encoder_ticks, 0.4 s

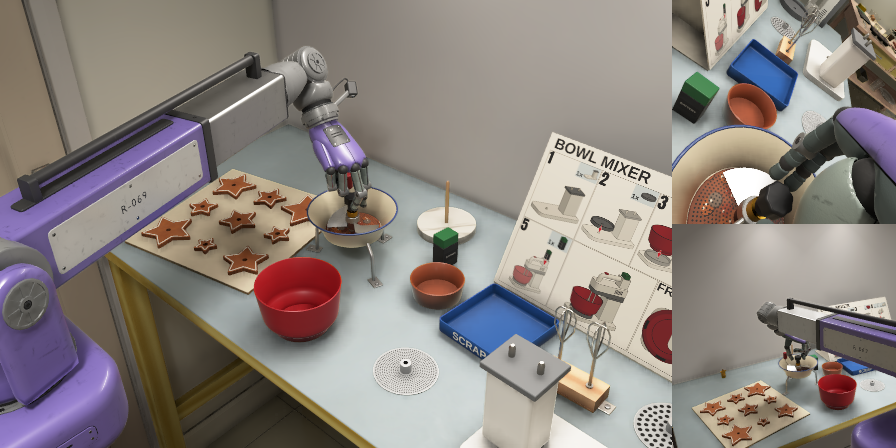R joints -13 90 172 -34 -105 112, 676 40 991, 0 0 -100, -22 -98 0, 32, tips 15 24 122, 23 71 123, 6 71 123, -8 31 78, -18 32 71. Torso joints 698. Base. Camera -107 -759 1683, 57 61 -56, 71 -71 -5
1895,3067,172,1661,855,3319,32,15,24,122,23,71,123,6,71,123,-8,31,78,-18,32,71,698,0,0,2048

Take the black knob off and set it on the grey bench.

1895,3067,173,1661,854,3317,21,15,29,122,23,65,123,6,65,123,-9,31,77,-18,32,71,698,0,0,2048
